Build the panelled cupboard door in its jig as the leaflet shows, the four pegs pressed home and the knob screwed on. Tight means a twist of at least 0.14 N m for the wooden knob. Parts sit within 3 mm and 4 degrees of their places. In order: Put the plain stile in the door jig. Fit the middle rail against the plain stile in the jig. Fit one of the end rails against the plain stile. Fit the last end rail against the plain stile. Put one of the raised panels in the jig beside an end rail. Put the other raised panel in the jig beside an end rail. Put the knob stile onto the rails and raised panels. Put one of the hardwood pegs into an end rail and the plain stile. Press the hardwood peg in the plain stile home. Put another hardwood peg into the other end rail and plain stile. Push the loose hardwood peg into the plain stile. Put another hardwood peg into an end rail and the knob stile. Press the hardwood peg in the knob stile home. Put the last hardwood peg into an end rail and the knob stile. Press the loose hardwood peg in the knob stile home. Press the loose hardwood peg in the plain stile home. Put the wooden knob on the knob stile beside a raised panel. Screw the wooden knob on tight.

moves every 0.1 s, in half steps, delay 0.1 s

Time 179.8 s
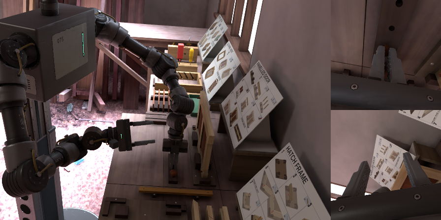C528 R505667516598489514516588456056e412673450 L529745563500596474600500500006e513651634

Le476538505
Le470546505
Le470542503
Le470542501
Le470542497
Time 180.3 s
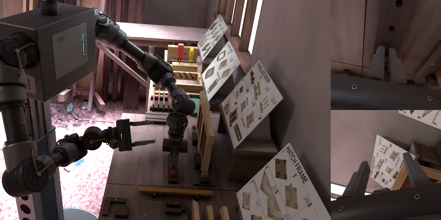C528 R505667516598489514516588456056e412673450 L529745563500596474600500500006e508658635

Le470540493
Le468538491
Le466538489
L500498502e472532489
L502490502
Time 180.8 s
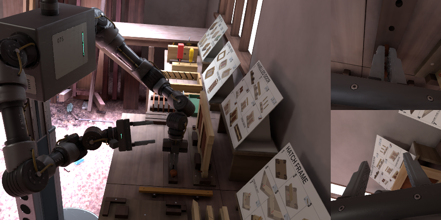C528 R505667516598489514516588456056e412673450 L529745563500596474600500500006e500668634

L502478502
L504458500502504494500
L508442498503512484500e525472517
L512438494507530466500e529468525
L518442493510546450500
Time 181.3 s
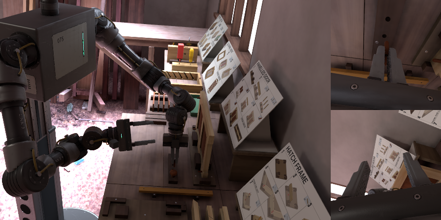C528 R505667516598489514516588456056e412673450 L530738563504597475600495496006e500668635

L524446491517558435500
L528446491523562429500
L530446489529560425500
L530442489537558424500
L530442489545552426500
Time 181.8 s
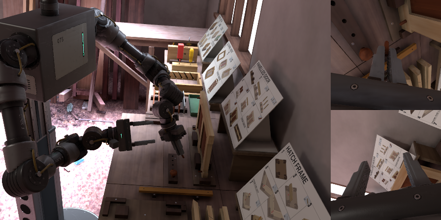C528 R505667516598489514516588456056e413673450 L537723561548585478566449445006e504662641

L530436489551546426500
L528436491557538430500
L528432493565532431500
L528432491573522435500
L528434491574512443500e491510436
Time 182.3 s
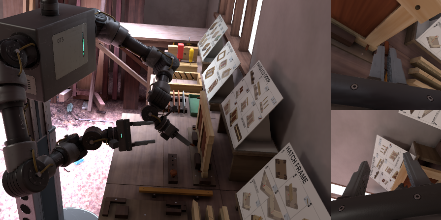C528 R505667516598489513516588456056e412673450 L544706559585551488509463407006e514649631

L528448493560504456500e496500450
L530464499543500470500e507482464
L528482499521500485500
L522494501508500496500
hold
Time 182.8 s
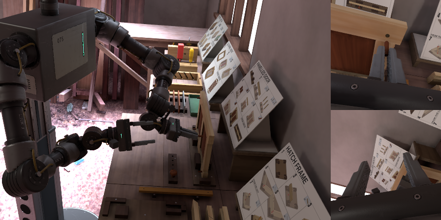C528 R505667516598489514516588456056e412673450 L551696557596526500500500400006e514647620

hold
hold
hold
L504500500
L510500500500500498500
L516500499
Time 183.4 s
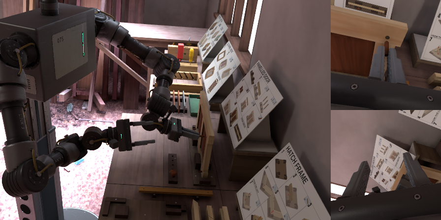C528 R505667516598489514516588456056e412673450 L553696557596527500500500400006e514646620

L518500499
L518500499
L516500501
L512500502
L510498500
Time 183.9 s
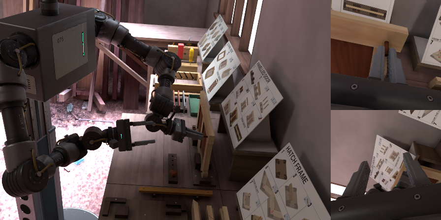C528 R505667516598489514516588456056e412673450 L557697557597526500500500400006e516643618

L506500500
hold
hold
L510500500500500502500
L522500501500500504500
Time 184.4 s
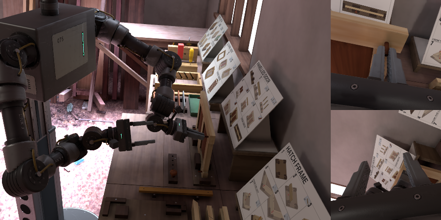C528 R505667516598489514516588456056e412673450 L558696557597526500500500400006e516642618

L528502501500500506500
L524502499500500508500
L504500500500500502500
L486500501500500494512
L482500499
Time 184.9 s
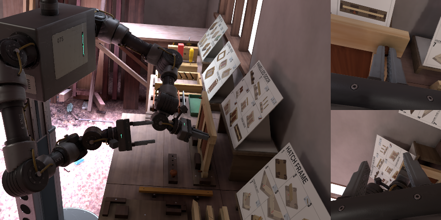C528 R505667516598489514516588456056e412673450 L562697557596529500500500400006e517640618

L492500498500500494500
hold
L498500502
L490498500
L482496501
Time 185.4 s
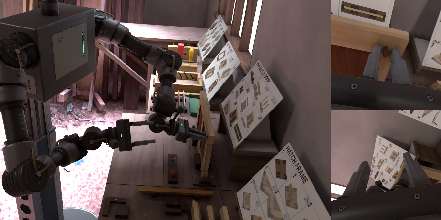C528 R505667516598489514516588456056e412673450 L560697557597525500500500400018e517641617

L478494499
L478494501
L486496501
hold
hold
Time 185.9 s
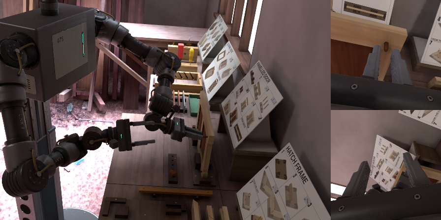C528 R505667516598489514516588456056e412673450 L555696557597525500500500400018e515644619

L500500500500500500481
hold
hold
hold
hold
L506500500500500502500
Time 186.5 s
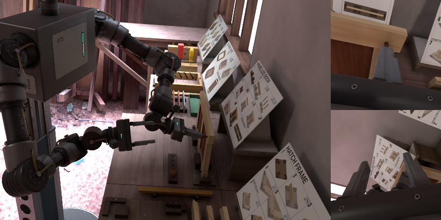C528 R505667516598489514516588456056e412673450 L555696557597525500500500400000e515644619

L512500500500500504500
L522498501498500506500
L528500501498500510500
L532500501500500510500
L532500501500500508500
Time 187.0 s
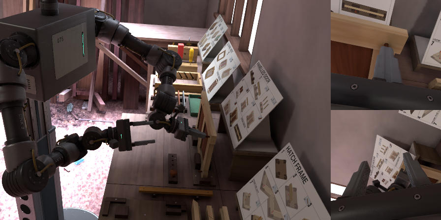C528 R505667516598489514516588456056e412673450 L560696557595530500500500400000e517642619

R500500500 L534502503500500508500
L540504504500500508500
L542508504
L542510506500498504500
L536512511
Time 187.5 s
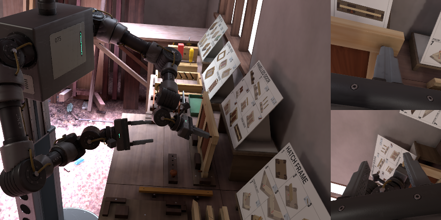C528 R503666516598489513516588456056e412673451 L563694556594535499499500400000e518639620

L526512511500498500500
L512512510502500494500
L496510510502500492500
L480510509502498488500
L470506509501498486500
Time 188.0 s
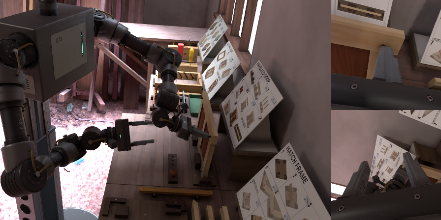C528 R504667516598489513516588456056e412673450 L561695556594533499499500400000e517640620

L468502505502500488500
L472498501500500492518
L482498499
L492500498
hold
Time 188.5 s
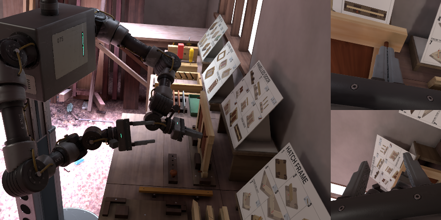C528 R505667516598489514516588456056e413673450 L555695557597526500500500400007e516644619

hold
hold
L500500500
L508502500
L518504499
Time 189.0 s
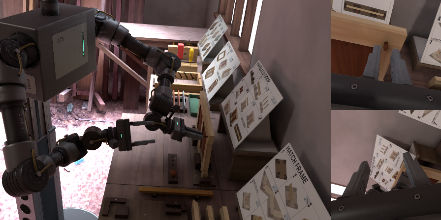C528 R505667516598489514516588456056e412673450 L555696557597526500500500400018e515644619

L524504501
L522504501
L514502501
hold
L500500500
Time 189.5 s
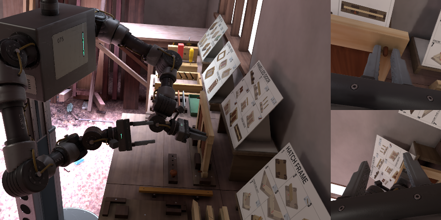C528 R505667516598489514516588456056e412673450 L560697557597526500500500400018e517641617

L500500500500500500482
hold
hold
hold
hold
